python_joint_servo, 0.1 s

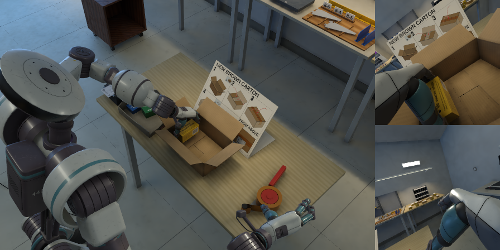R joints 6 32 50 127 59 -62 43, 532 -571 359, 70 45 -55, 67 -68 29, 119, tips 21 -14 152, 30 130 154, 6 130 155. L joints 86 43 -92 115 31 -74 82, 659 85 77, -1 1 -100, -100 -1 1, 108, tips 21 13 151, 30 -116 155, 6 -116 154. Torso joints 514. Base. Camera -102 -838 1483, 42 51 -75, 76 -65 -1
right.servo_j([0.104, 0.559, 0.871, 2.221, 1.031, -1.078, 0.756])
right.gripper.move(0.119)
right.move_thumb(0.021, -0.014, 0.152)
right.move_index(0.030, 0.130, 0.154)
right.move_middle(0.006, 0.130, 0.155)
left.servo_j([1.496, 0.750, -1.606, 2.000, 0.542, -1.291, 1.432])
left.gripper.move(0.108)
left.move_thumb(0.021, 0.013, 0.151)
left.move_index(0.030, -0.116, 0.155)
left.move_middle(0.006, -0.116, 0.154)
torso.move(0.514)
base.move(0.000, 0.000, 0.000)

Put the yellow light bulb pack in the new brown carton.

right.servo_j([0.104, 0.559, 0.872, 2.221, 1.032, -1.078, 0.756])
left.servo_j([1.464, 0.741, -1.623, 1.972, 0.498, -1.259, 1.448])
left.gripper.move(0.092)
left.move_thumb(0.021, 0.004, 0.153)
left.move_index(0.030, -0.107, 0.156)
left.move_middle(0.006, -0.111, 0.154)
